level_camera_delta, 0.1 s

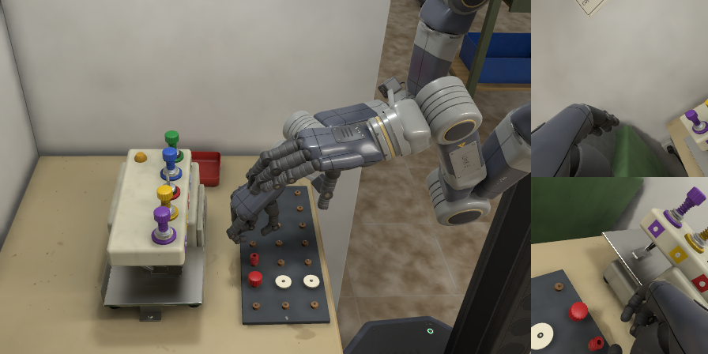R 8 818 845, 0 100 -1, -87 -1 -49, 17, tips 18 24 107, 17 69 108, 6 44 74, -10 40 66, -21 39 59. L 55 523 641, -47 88 -7, 87 47 13, 96, tips 15 12 123, 21 -106 124, 4 -106 125, -13 -107 122, -28 -104 102. Base. Camera 1661, 2 62 79, 100 -4 0

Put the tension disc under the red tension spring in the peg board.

R500451500499499499500t500501500i500501500m500500500r500500500l500500500 L500500500 B500500500
